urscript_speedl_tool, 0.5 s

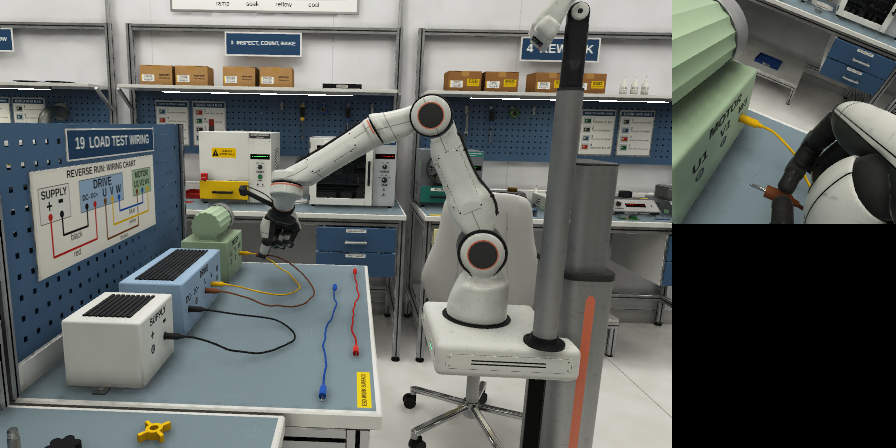R -211 396 1493, -28 96 3, 6 -1 100, 0, tips 25 53 154, 26 77 156, 9 64 89, -15 61 79, -31 59 72. Base. Camera 467, 0 19 98, 100 -2 0

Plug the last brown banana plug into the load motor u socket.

speedl(in_tool([0.034, -0.005, 0.055, 0.03, 0.00, -0.06]), a=5)
rq_move(255)
set_thumb([0.000, -0.002, 0.000])
set_index([-0.001, 0.002, 0.001])
set_middle([0.000, 0.000, 0.000])
set_ring([0.000, 0.000, 0.000])
set_little([0.000, 0.000, 0.000])
set_base([0.000, 0.000, 0.000])
